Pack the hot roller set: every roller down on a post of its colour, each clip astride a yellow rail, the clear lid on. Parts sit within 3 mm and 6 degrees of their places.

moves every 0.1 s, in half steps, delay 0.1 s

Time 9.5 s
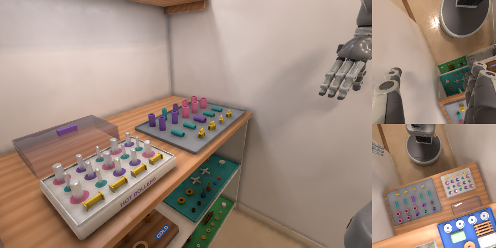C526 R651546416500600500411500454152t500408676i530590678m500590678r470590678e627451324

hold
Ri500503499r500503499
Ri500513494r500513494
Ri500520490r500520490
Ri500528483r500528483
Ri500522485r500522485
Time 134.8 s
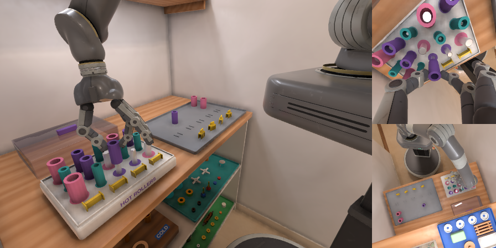C526 R450565354510598485596494526024t500476675i530598675m500524678r470597676e516430354

R500544500
R500532500
R500518500
hold
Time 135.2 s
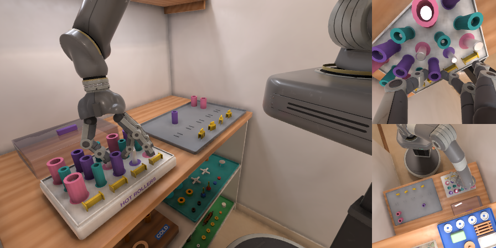C526 R450573354510598485596494526024t500476675i530598675m500524678r470597676e512435354

hold
hold
R502502501t500509497m500485495
Rt500503499m500495499
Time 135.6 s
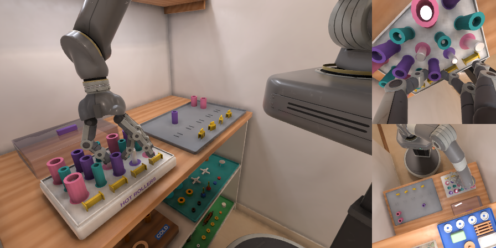C526 R450574354510598485596494526024t500476675i530598675m500524678r470597676e512435354

Rt500499500m500501500
Rt500498500m500502500
R500490500t500497500m500503500
R502474501t500496500m500504500
R504454508t500487500i500513492m500512500r500513492e523472506
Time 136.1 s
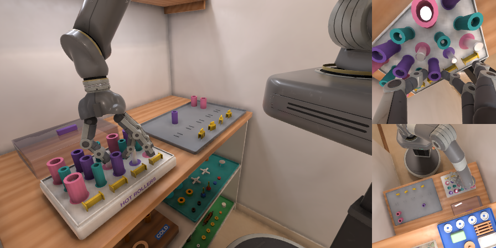C526 R450573354510598485596494526029t500474676i530598675m500526678r470597676e512435354

R511444520502502501500t500487500i500516490r500517490e530464509
R521454543502504501500t500489500i500516490r500516490
R533474566502504501500i500515489r500516489
R544492585503506499500i500511491r500512491
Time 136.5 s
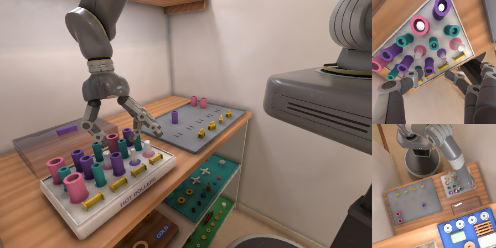C526 R453562361509599486597495524053t500461676i530614665m500538678r470613666e518428356

R548504596503506499500i500508493
R549508599503506499500r500504497
R551510600503508499500r500502498
R549508599502508501500
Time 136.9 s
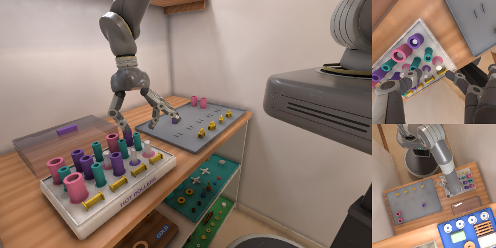C526 R462563379508599488598495520055t500459676i530623658m500538678r470623659e523425364

R551508600502508501500r500501499
R551508600504508501500
R550508597504506501500
R548508596504506501500
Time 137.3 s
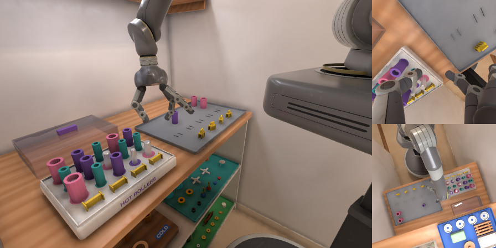C526 R474565404506599489599495514056t500459676i530624657m500538678r470625657e526425373

R549508599503508499500e518508548
R551510600503508499500e518512551
R551510600504506501500e518514548
R550508597504506501500
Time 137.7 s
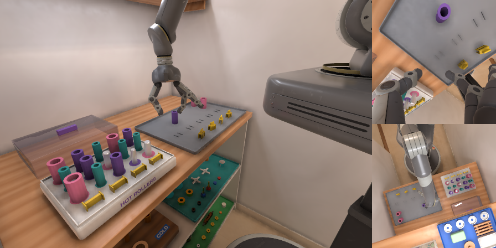C526 R485567426506599491600495508056t500459676i530624657m500538678r470625657e530427384

R547506598504508501500
R549508599504508501500
R551508600504506501500
R550510597504506501500
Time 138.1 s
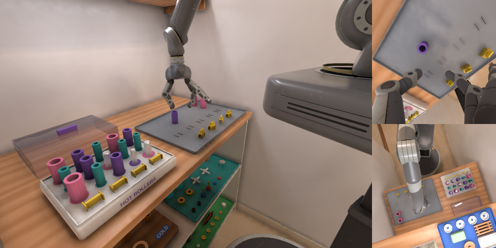C526 R496569448505600493600495503056t500459676i530624657m500538678r470625657e534431394

R549508599504508501500
R549508599503508499500
R552508598504508501500
R550510597503506502500
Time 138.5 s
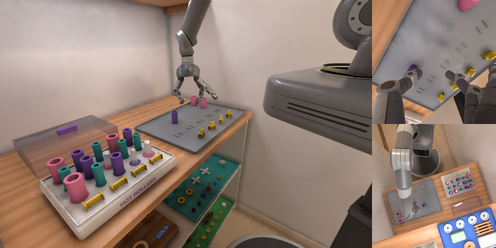C526 R505571467505600495600495498056t500459676i530624657m500538678r470625657e537437405

R549508599503506502500
R551508600504508501500
R550510597504508501500
R548510593504506501500e532552549
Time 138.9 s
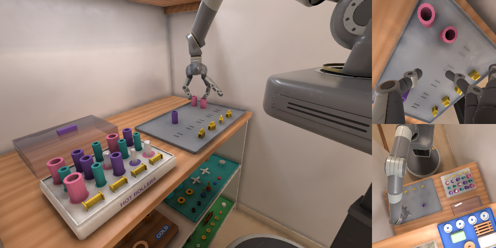C526 R517573492504600497600496492056t500459676i530624657m500538678r470625657e542447416

R546510589504506501500
R535512572504506501500
R524512550
R512506525503502499500
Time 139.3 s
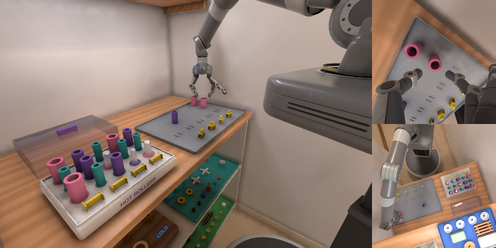C526 R526575509504600499599496488056t500459676i530624657m500538678r470625657e548459426

R504502508
R500502500
hold
hold
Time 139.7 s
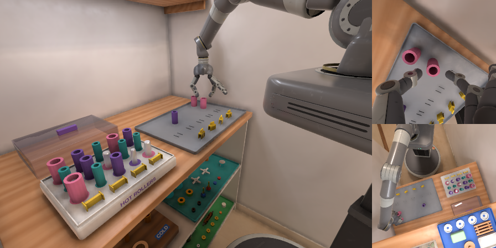C526 R527576511504600499599496487056t500459676i530624657m500538678r470625657e549462427

hold
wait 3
R498500499
hold
hold
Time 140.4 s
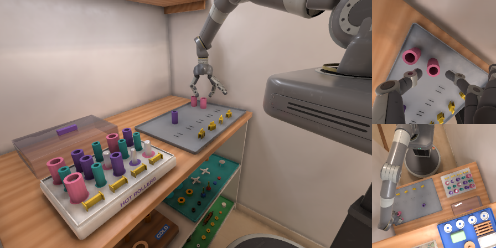C526 R527576511504600500599496487056t500459676i530624657m500538678r470625657e549462427

hold
R500512500t500505500m500495500
R498526499
R498532499499500502500m500495500
R500526500t500505500m500495500
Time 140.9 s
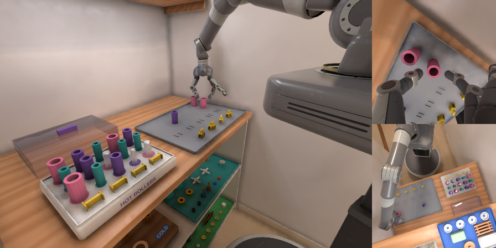C526 R526579511504600499599496487050t500462676i530624657m500535678r470625657e549464428

R503516499t500505500m500495500
R500504500t500505500m500495500
Rt500505500m500495500
Rt500505500m500495500
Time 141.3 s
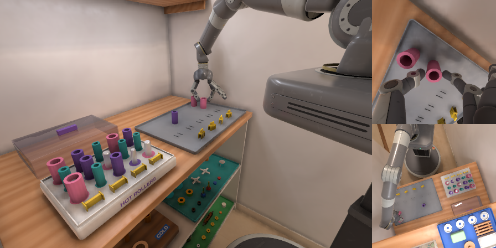C526 R527583511503600499599497487039t500467676i530624657m500530678r470625657e549466429

Rt500501500m500499500
Rt500504499i500499501m500493498r500498502
R500498500t500509497i500494505m500485495r500493506
R500488500t500513496i500493506m500479493
R498472499i500492506r500492506
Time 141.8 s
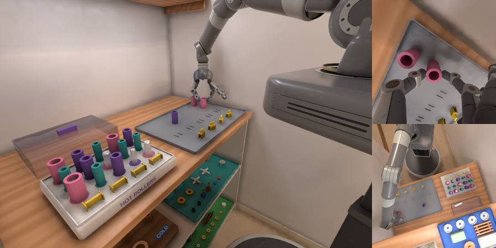C526 R526583511503600499599497487034t500470676i530623658m500527678r470624658e549466429

R493454488t500514496i500492506m500480493r500492506
R486444474500498500500i500492506r500492506
R472450452i500492505r500492505
R460464431i500492505r500492505
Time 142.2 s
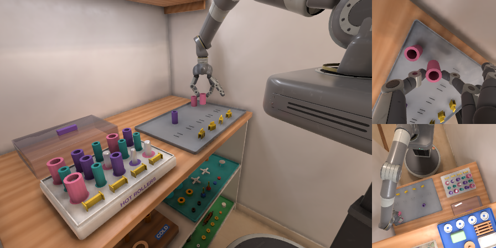C526 R525574509503600500599497487032t500470676i530613666m500526678r470613667e548458425

R449478415498498499500i500492505r500492505
R445482407i500492505r500492505
R443486406498498499500i500492504r500493504
R443486406498496499500
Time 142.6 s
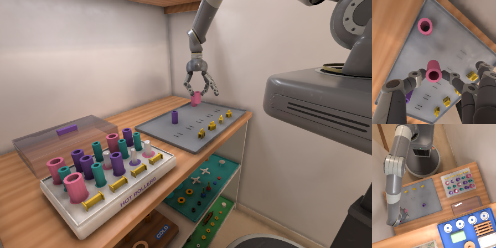C526 R515568491503600500599497489032t500471676i530603672m500526678r470603673e543444414

R446486405i500495502e480456448
R446486405500498500500e482460449
R443486406500498500500e480466448
R443486406498498499500
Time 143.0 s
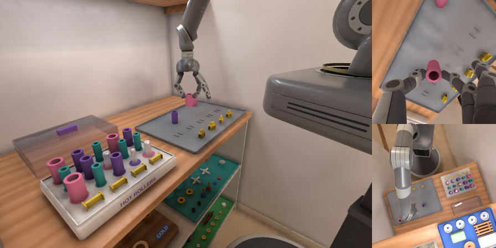C526 R503565470503600500600497491032t500471676i530596675m500526678r470599675e538434402

R443486406498498499500
R443486406498496499500
R446486405
R445486407500498500500
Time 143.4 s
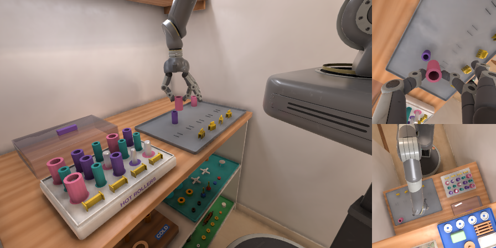C526 R490562449503600500600497493032t500471676i530596676m500526678r470599675e533428390

R443486406500498500500
R444486404
R443486406497496501500
R443488406
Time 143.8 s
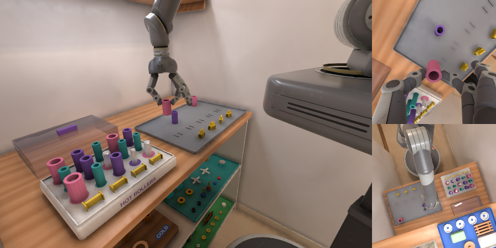C526 R480559431503600500600497494032t500471676i530596676m500526678r470599675e529424377

R443488406500498500500
R444486404500498500500e489494456
R444484404
R445486407500496500500
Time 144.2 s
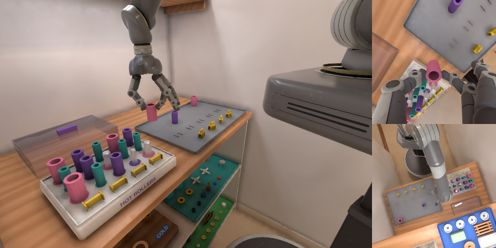C526 R467556409503600500600497496032t500471676i530596676m500526678r470599675e526422367

R445488407
R443488406
R443486406497498501500
R445486407497496501500
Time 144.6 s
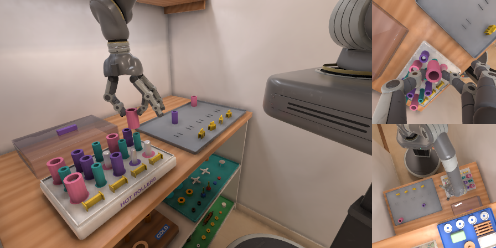C526 R453553386504600500600496498032t500471676i530596676m500526678r470599675e523423356

R449494412
R455502421
R468516444500498500500
R481526468
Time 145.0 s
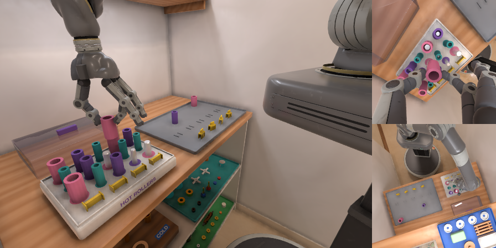C526 R443552368504600499600496499032t500471676i530596676m500526678r470599675e519426348

R492526487
R498518496
R500508500
hold
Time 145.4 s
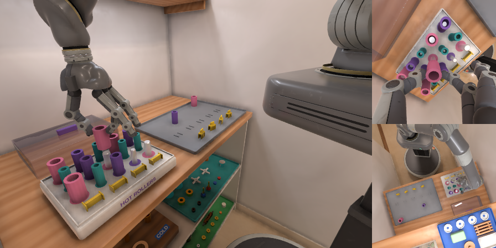C526 R439557362504600499600496500032t500471676i530596676m500526678r470599675e515430346

hold
R502500501
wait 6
R502500501
hold
hold
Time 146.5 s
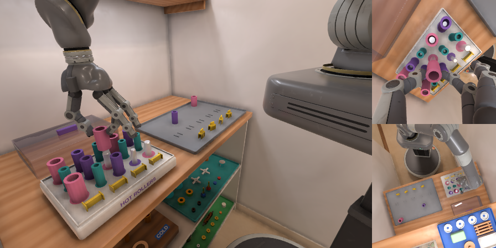C526 R440557362504600499600496500032t500471676i530596676m500526678r470599675e515430346

hold
R501504498501500503500
R503512499
R503522499
R500528500
